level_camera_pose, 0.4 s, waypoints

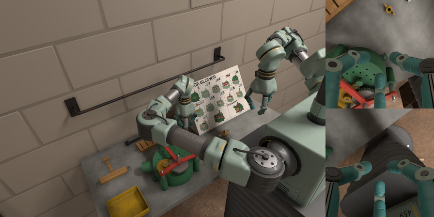R 349 557 709, 0 100 0, 82 0 -58, 29, tips 0 -23 146, 20 11 146, -20 11 146. L 49 708 804, 1 100 1, 89 -1 46, 36, tips 0 26 146, 22 -13 147, -23 -13 147. Base. Camera 876, -6 59 81, 100 10 0
R587639427500600500582500442029t500500500i500500500m500500500 L512677451501600501589499546036t500500500i500500500m500500500 B500500500

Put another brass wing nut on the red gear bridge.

L512677451501600500589499546036t500499500 B500428628
